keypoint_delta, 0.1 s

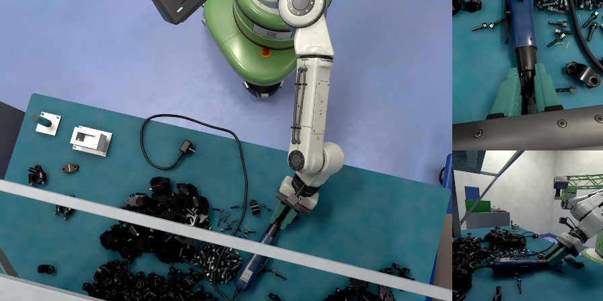R 124 987 -44, -40 62 -68, -86 -1 51, 21. Camera 1768, -2 99 15, 100 2 0

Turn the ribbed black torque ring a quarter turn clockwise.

R487501508514494492530504482
